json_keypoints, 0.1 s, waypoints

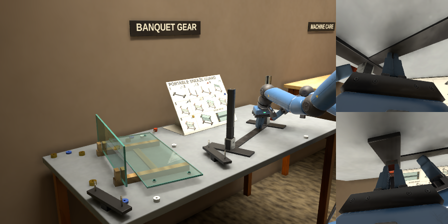R 560 -244 55, 71 2 -71, -3 100 0, 16. L 610 -140 22, 26 -24 -94, 68 73 0, 5. Base. Camera -13 1429 532, 61 -75 -25, -78 -63 -2
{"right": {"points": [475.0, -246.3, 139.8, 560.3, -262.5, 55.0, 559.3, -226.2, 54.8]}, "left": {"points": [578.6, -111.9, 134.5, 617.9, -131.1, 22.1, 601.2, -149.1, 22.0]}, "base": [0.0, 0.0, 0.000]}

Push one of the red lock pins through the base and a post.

{"right": {"points": [482.6, -246.5, 138.2, 567.9, -254.6, 53.6, 567.4, -234.5, 53.5]}, "left": {"points": [580.0, -111.6, 116.1, 618.9, -130.0, 3.3, 600.3, -150.1, 3.5]}, "base": [-0.3, -0.6, 0.000]}
